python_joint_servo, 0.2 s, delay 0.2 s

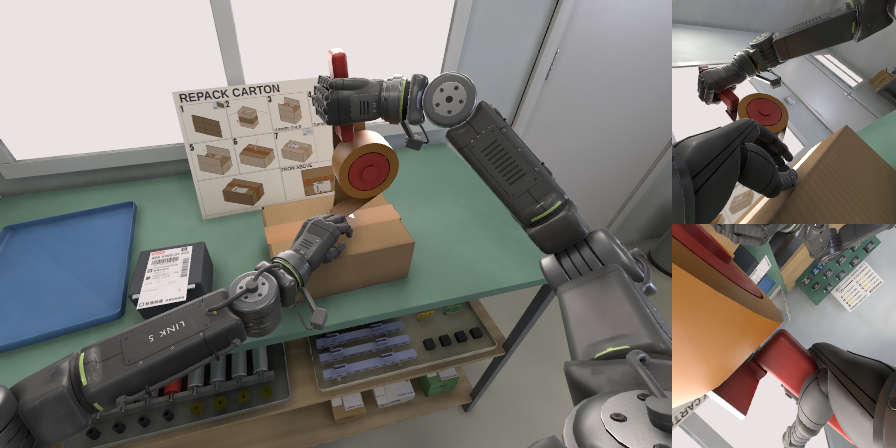R joints 48 54 -21 102 102 -43 -119, 609 -237 1155, 98 20 -2, -20 98 -8, 9, tips -15 4 99, 19 25 66, 4 25 66, -7 22 65, -17 26 66. L joints 63 10 -88 93 -28 -23 92, 494 -228 941, 40 -68 -61, -30 53 -79, 10, tips 13 -30 103, 18 -52 105, 3 -53 105, -11 -53 102, -23 -55 92. Torso joints 668. Base. Head -26 41. Camera 123 -36 1346, 68 -32 -66, -43 -90 0
right.servo_j([0.837, 0.945, -0.370, 1.783, 1.774, -0.754, -2.068])
right.gripper.move(0.009)
right.move_thumb(-0.015, 0.004, 0.099)
right.move_index(0.019, 0.025, 0.066)
right.move_middle(0.004, 0.025, 0.066)
right.move_ring(-0.007, 0.022, 0.065)
right.move_little(-0.017, 0.026, 0.066)
left.servo_j([1.107, 0.176, -1.535, 1.624, -0.482, -0.400, 1.601])
left.gripper.move(0.010)
left.move_thumb(0.013, -0.030, 0.103)
left.move_index(0.018, -0.052, 0.105)
left.move_middle(0.003, -0.053, 0.105)
left.move_ring(-0.011, -0.053, 0.102)
left.move_little(-0.023, -0.055, 0.092)
torso.move(0.668)
base.move(0.000, 0.000, 0.000)
head.move(-0.446, 0.722)

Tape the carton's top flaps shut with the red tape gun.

right.servo_j([0.914, 0.880, -0.493, 1.809, 1.599, -0.723, -1.954])
right.gripper.move(0.007)
right.move_thumb(-0.014, 0.005, 0.100)
right.move_index(0.019, 0.025, 0.063)
right.move_middle(0.004, 0.026, 0.062)
right.move_ring(-0.007, 0.022, 0.059)
right.move_little(-0.013, 0.025, 0.060)
left.servo_j([1.090, 0.170, -1.529, 1.598, -0.500, -0.383, 1.605])
left.gripper.move(0.040)
left.move_thumb(0.008, 0.000, 0.104)
left.move_middle(0.003, -0.054, 0.105)
torso.move(0.667)
base.move(0.000, 0.000, 0.001)
